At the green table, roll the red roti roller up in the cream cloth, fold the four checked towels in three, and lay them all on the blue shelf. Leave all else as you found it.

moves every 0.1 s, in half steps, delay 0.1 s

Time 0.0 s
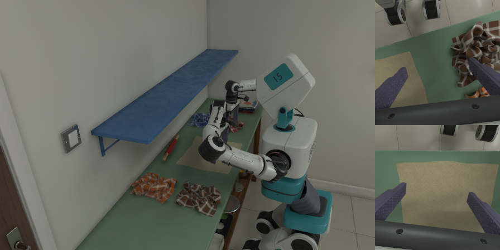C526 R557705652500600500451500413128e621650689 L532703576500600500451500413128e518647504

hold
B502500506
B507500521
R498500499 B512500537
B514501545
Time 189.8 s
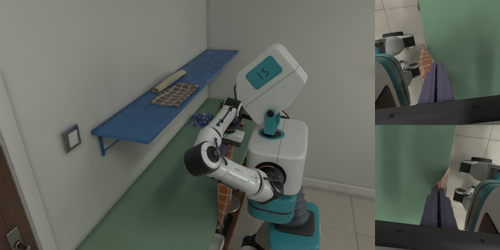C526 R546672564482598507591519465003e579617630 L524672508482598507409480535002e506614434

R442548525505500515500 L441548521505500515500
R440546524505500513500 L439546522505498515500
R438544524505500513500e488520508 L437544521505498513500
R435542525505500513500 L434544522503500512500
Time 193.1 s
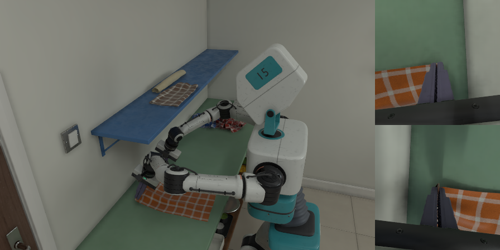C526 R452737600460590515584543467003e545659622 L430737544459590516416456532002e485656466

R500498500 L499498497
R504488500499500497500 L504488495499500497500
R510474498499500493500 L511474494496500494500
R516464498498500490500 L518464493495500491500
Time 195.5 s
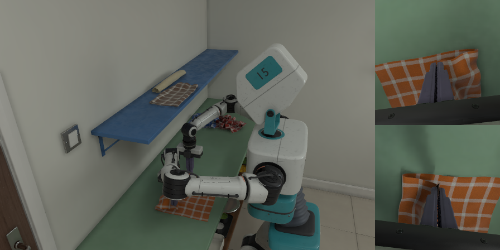C526 R496736584499600501594501465003e553654630 L477736526499600501407499536002e485651453

R510526498 L509524495
R504516500 L504514495498500499500
hold
L501504498
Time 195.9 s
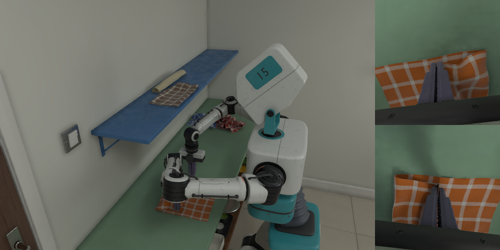C526 R498741583499600500594501465003e554657631 L479741525499600501407499536002e485653453

hold
hold
R501508503499502497500 L499508497
R499514502 L498516499498500499500
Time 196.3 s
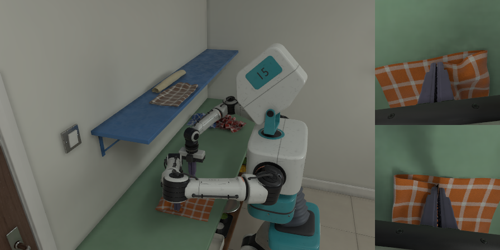C526 R498741583499600500594501465003e554657631 L479741525500600501407499536002e485653453

R494518504501502498500 L496520500
R491518505 L491518501
R491516505 L490516502
R492518508 L490516502
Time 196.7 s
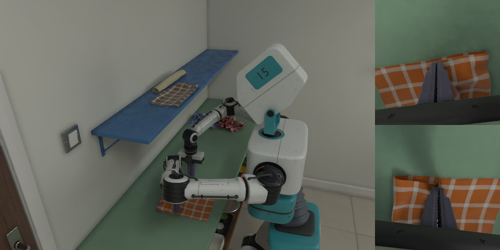C526 R497744583500600500593500464003e552658630 L478744526500600500407500536002e485655454

R496512505 L496512500
R497510503500500500509 L498508499498500499510
hold
hold
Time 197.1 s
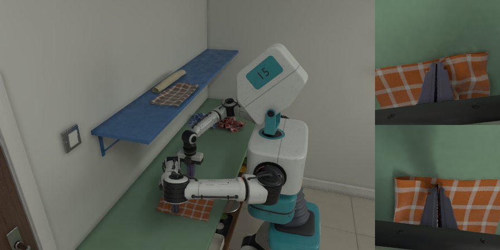C526 R496745583501600500593499464003e552659630 L478746526500600500407500536002e485656455

R498508504
hold
hold
R499506502500500500506 L501508498498502499507
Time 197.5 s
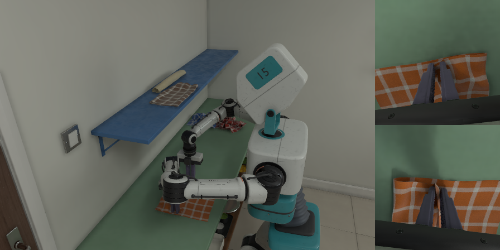C526 R496746584501600500593499464012e552660630 L477746526500600500407500536012e484656455

R495506502 L498508499
R491506505500500500506 L496508500500500500506
R490506502 L493508501
R490506502500500500507 L495508502498500499506
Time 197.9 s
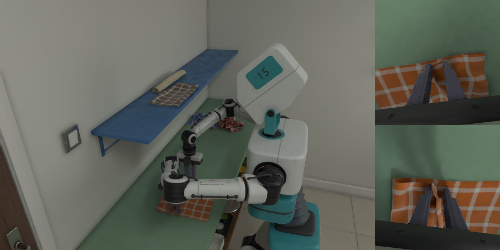C526 R495746584501600500593499463023e552660630 L476746526500600500407500536024e485656455

R490506502 L492508503
R492506503500500500506 L493508501499500502506
R492506503 L492508503
R490506502500500500507 L493508501500500500506
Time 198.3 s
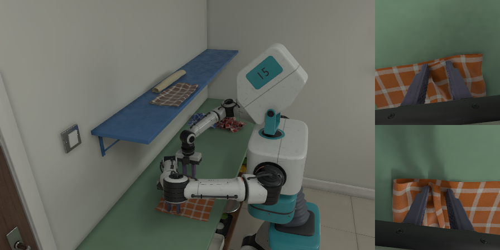C526 R494746585501600500593499463035e551660629 L475746527500600500407501536036e484657456

R490506502 L492508503
R491506501500500500503 L492508503499500502503
R491506501 L490508502
R491506501 L492508503
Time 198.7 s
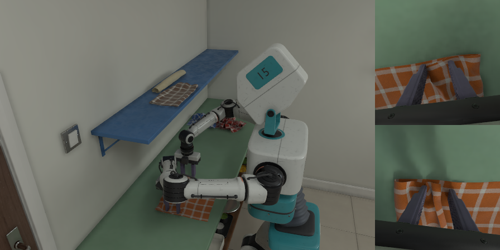C526 R492746586501600500593500463045e550660628 L474746527501600499407501536045e484657457

R493506501 L492508503
R495506502 L492508503
hold
hold
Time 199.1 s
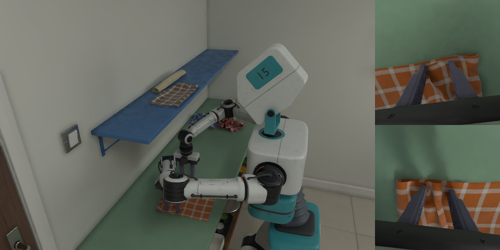C526 R491746586501600501593500463045e550660628 L473746528501600499407501536046e484657457

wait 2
R496506500500500500510 L492508503
R496506500500500500515 L490508504
R493506501 L488508503
R493506501498500499519 L487508505
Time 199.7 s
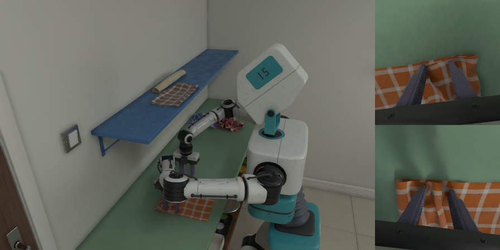C526 R491746586500600501593500463045e550660628 L472746528501600499407501536046e484657458

R493506501 L484508506
R493506501 L484508506
R493506501 L487508505
R493506501 L487508505
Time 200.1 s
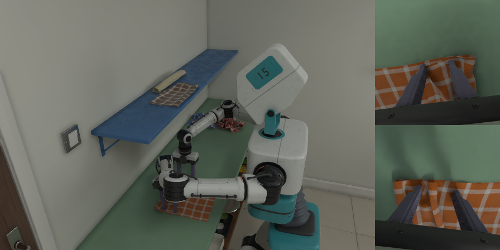C526 R490746586500600500593500463063e550661627 L470746529501600499407501536045e484658459

R495506502 L490508504
R496504500 L492506503
R497498501 L495500502
R500492500 L497494501
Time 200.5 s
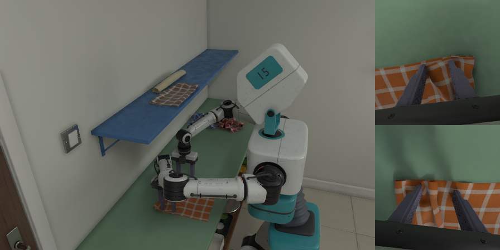C526 R489746587500600500593500463063e549661627 L468746530500600499407501536045e484658460

R503488497 L503486499e501486498
R509486495500500500494 L508482497500500500513e501484498
R516490494 L515486495e501488492
R521496492e508488508 L524492495e501492492
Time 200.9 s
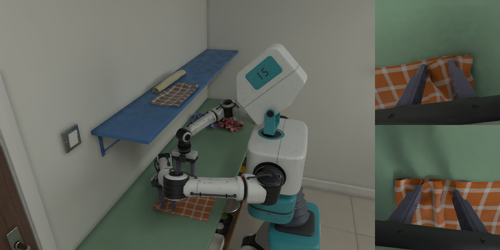C526 R490743586501600500593499463064e550660628 L469743529500600499407500536045e484656459

R529502488 L532496492e501494487
R536502487 L537496490e502490486
R540500487 L542496487
R545500486 L546496489
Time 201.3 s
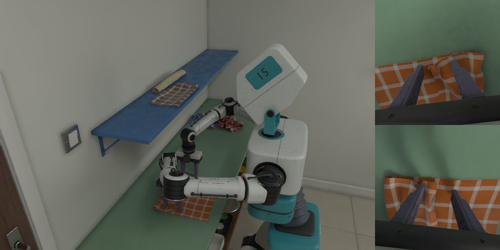C526 R496743584500600500593500463058e552658630 L475742527500600499407500536058e485654456

R545500486 L546496489
R545500486 L546496489
R545498486 L546496489
R545498486 L546498489
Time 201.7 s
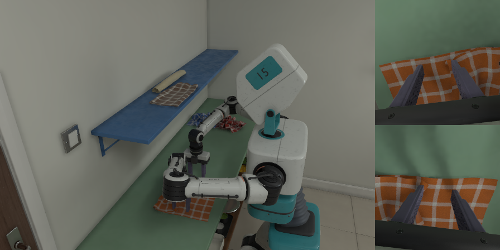C526 R505743581500600500593500463058e556657633 L485741525500600499407500536058e485652453

R543496490 L546500489
R544494493 L546502489
R544494495e517488511 L546502489e502492501
R541494496 L546502489
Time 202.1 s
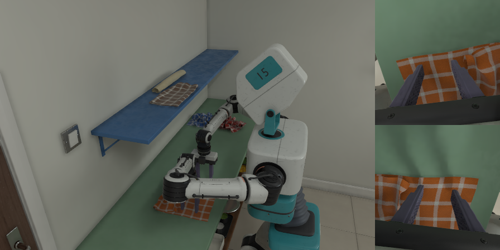C526 R515742579500600500593500463058e560657636 L495741522500600499407500536058e485652451

R536500496 L539506490
R530508495 L531512494
R521512496 L521516496
R516514498 L514514497
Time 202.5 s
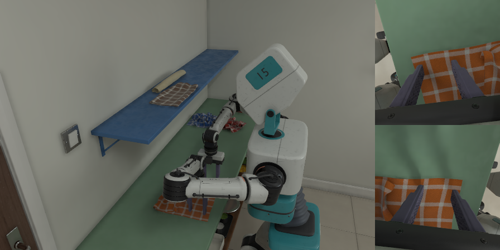C526 R523742577500600500593500463058e563656638 L504742520500600499407500536058e485651451

R509510499 L507508499
L503504499
hold
hold
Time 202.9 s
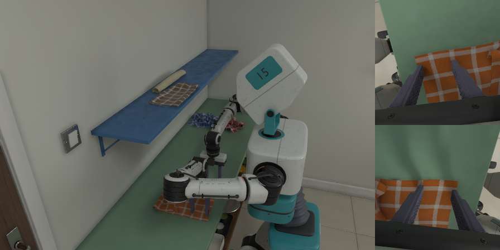C526 R525744577501600500593499463058e564657638 L505744520500600499407500536058e485653452

hold
R500502500 L500502500
R500506500 L500506500
R500508500 L500508500
R500508500 L500508500
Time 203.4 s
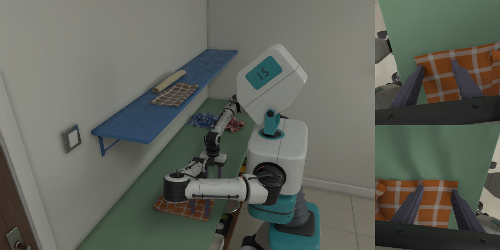C526 R525745577501600500593499463058e564657638 L506745520500600499407500536058e485653452

R500506500 L500508500
R500508500 L500508500
R500508500 L500508500
R500508500 L500508500
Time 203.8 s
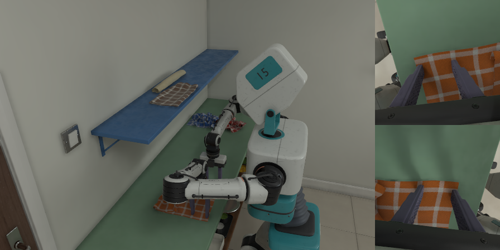C526 R525746577501600500593499463058e563658638 L506746520500600499407500536058e485654452

R500508500
R500508500500500500495 L500508500500500500494
L498508499
R497508501498500499490 L497508501500500500490
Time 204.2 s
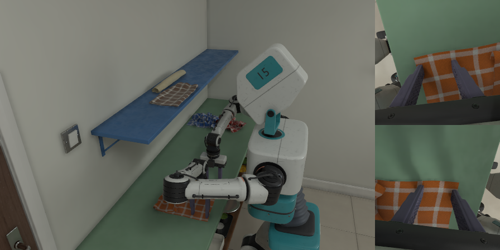C526 R525746577500600500593500463058e563658638 L506746520500600499407500536058e485654452

R495508502 L495506502
R497506501501500498494 L495506502500500500491
R497506503 L493508501
R497506501500500500495 L493506501500500500496
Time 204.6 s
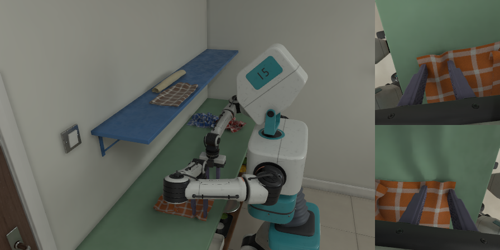C526 R524746577500600501593500463043e563658638 L505746520500600499407500536042e485654452

R497508503
R497508503498500499494 L495508502500500500494
R495508502 L493508501
R495508502501500498495 L493508501500500500495
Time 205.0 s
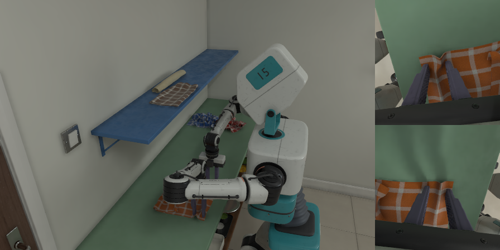C526 R524746578500600500593500464033e563658638 L504746520500600499407500536033e485654452

L493508501
R497508503500500500495 L493508501500500500495
R495508502
R497508503500500500494 L493508501500500500494
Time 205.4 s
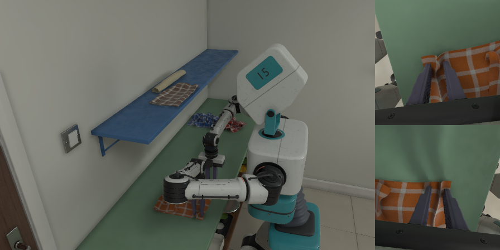C526 R523746578500600500593500464024e563658638 L504746521500600499407501536025e485654452

R495508502
R497508503500500500495 L493508501500500500495
R495508502
R495506502498500499495 L493508501499500502495
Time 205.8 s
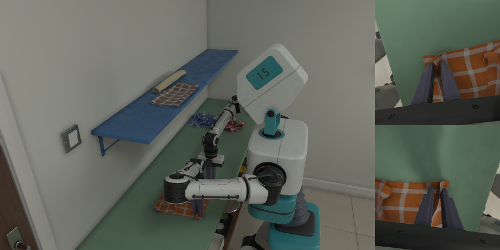C526 R522746578500600500593500464015e563658638 L503746521501600499407501536015e485654452

R494506504
R494508504500500500495 L493508501500500500494
R491508505502500501495 L490508502500500500494
R487506505 L488508503
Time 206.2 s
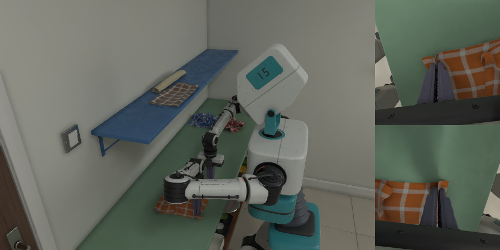C526 R522746578501600500593499464004e563658638 L502746521501600499407501536003e485654453

hold
R492508503500500500500
hold
hold
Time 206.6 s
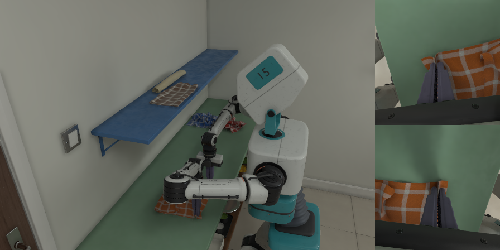C526 R521746579501600500593499464003e562658638 L502746521501600499407501536003e485655453

R495494502 L490494502501500503500
R492480503501500503500 L488480503503500503500
R490468502 L490468504
R490462502499500502500 L488460503
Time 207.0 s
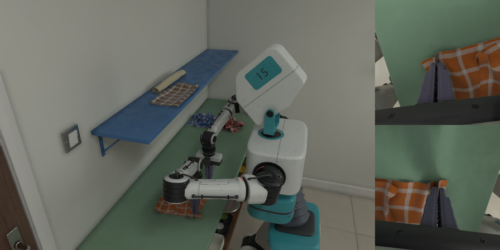C526 R520743579500600500593500464003e562658638 L500744522500600500407500536003e485654452

R481462505 L481462505
R475464507 L475464507
R471466507 L471466507
R468468508499500497500 L468468508499500497500
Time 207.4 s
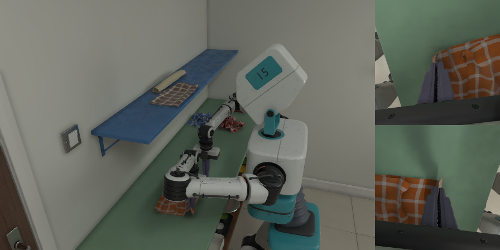C526 R516735580500600500593500464003e563654638 L496735523500600500407499536003e486650451

R463474510498500495500 L463474510500500496500
R460482511498500495500 L461482510498500495500
R459492511498500495500e478494484 L460492511498500495500e499496517
R459498511498500495500 L460498511496500494500
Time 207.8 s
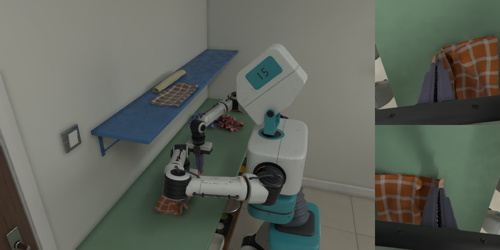C526 R508730583503600498593496464003e560652635 L488730525503600499407503536003e486649451

R458502513499500493500 L459502511497500492500
R459504511497500492500 L459504511497500492500
R459504511497500492500 L460504511497498492500
R460506511497500492500 L462506512497500492500
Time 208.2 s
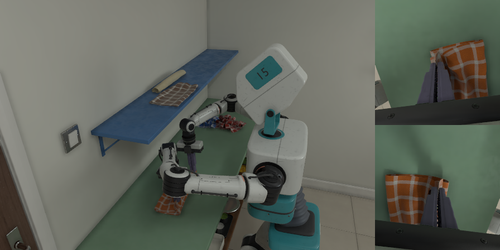C526 R498730585509599496593490464003e554653631 L479730528509600497407510536003e485650456

R462514512497500492500 L462514512497500492500
R465522511498500490500 L463522510497500492500
R467528510498500490500 L467528512497500492500
R470530509497500492500 L470530509497500492500
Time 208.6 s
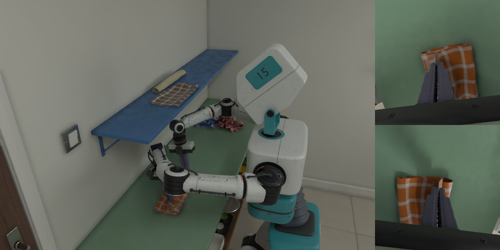C526 R490734588517598493592482464003e547657625 L471734530516598494408517535003e485654463

R475530509499500493500 L475530507497500492500
R480528507499500493500 L481528505496500494500
R488524503 L488524503498500495500
R492518503499500497500 L492518503
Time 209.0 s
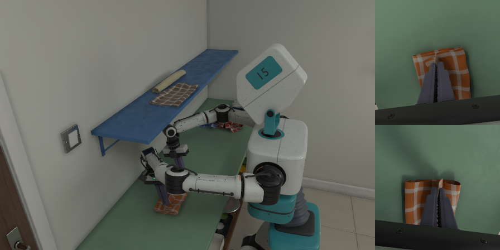C526 R485740589523597491590475465003e541662618 L466740532523597491409524535003e485660472

hold
L497502501
R500500500 L498500499
hold
